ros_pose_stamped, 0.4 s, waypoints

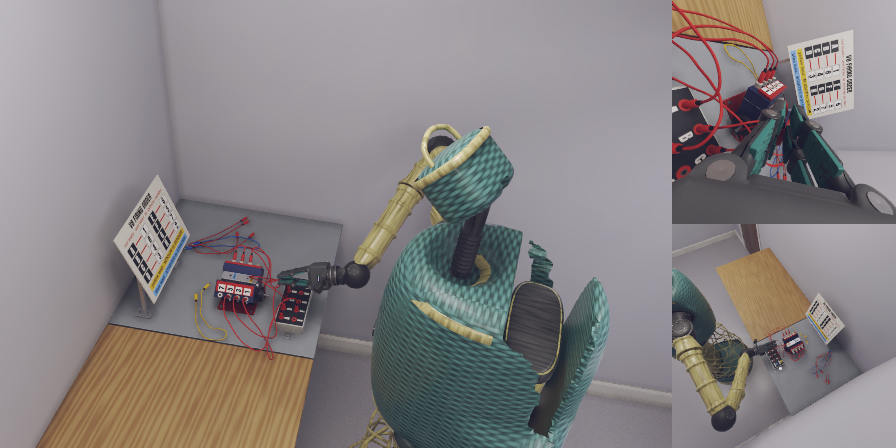R 560 -288 178, 94 20 -28, 34 -44 83, 9. Base. Camera 56 934 1534, 21 -73 -65, -94 -34 8
pose: {position: {x: 0.5605, y: -0.2884, z: 0.1783}, orientation: {x: 0.645, y: 0.472, z: 0.549, w: 0.244}}
gripper: {position: 0.0093}
base: {forward: 0.0000, left: 0.0000, turn_left: 0.000}

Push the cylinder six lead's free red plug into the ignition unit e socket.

pose: {position: {x: 0.5089, y: -0.2472, z: 0.1551}, orientation: {x: 0.693, y: 0.255, z: 0.667, w: 0.094}}
gripper: {position: 0.0005}
base: {forward: -0.0001, left: 0.0000, turn_left: 0.000}
